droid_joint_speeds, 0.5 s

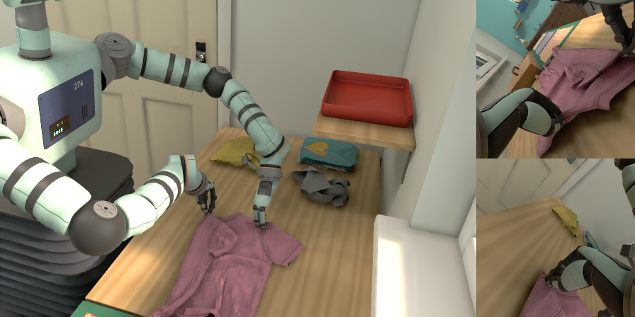R joints 73 25 -82 99 66 -53 28, 397 104 43, 11 -1 -99, 14 99 0, 0, tips 11 36 104, 18 36 103, 3 41 106. L joints 70 45 -73 75 122 -54 -46, 554 101 43, 9 0 -100, -4 100 0, 0, tips 14 -37 102, 17 -49 105, 3 -47 104. Torso joints 228. Base. Camera 719 -689 723, -24 82 -52, 95 30 2

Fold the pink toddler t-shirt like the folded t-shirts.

[0.21, 0.06, 0.08, 0.11, 0.24, -0.13, 0.07, 1.00, 0.000, 0.000, 0.000, 0.000, 0.000, 0.000, 0.000, 0.000, 0.000, 0.17, 0.04, 0.04, 0.03, 0.10, -0.17, 0.16, 1.00, 0.000, 0.000, 0.000, 0.000, 0.000, 0.000, 0.000, 0.000, 0.000, 0.000, 0.000, 0.000, 0.000]
